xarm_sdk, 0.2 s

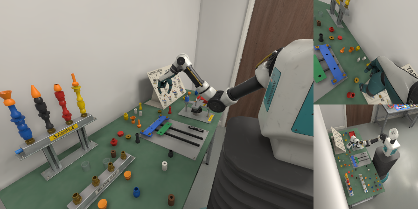R 545 -296 178, 0 -2 -100, 92 39 -1, 21, tips 15 22 124, 15 72 126, 6 44 74, -10 41 66, -21 39 60. Base. Camera 179 474 510, 43 -78 -44, -88 -48 -1
arm.set_servo_cartesian([545.2, -296.3, 178.3, -179.5, 0.7, 112.7])
arm.set_gripper_position(186)
arm.move_thumb(14.8, 21.6, 123.9)
arm.move_index(14.8, 71.8, 125.8)
arm.move_middle(6.1, 43.6, 73.7)
arm.move_ring(-10.0, 40.5, 66.0)
arm.move_little(-21.5, 38.7, 59.9)
base.move(0.0, 0.0, 0.0)

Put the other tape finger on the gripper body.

arm.set_servo_cartesian([545.0, -295.5, 178.7, -179.6, 0.8, 112.7])
arm.set_gripper_position(184)
arm.move_thumb(15.2, 21.0, 123.8)
arm.move_index(14.6, 71.2, 125.8)
arm.move_middle(6.1, 43.9, 73.8)
arm.move_ring(-10.1, 40.3, 65.4)
arm.move_little(-21.2, 39.3, 59.4)
base.move(12.2, -17.0, 5.6)
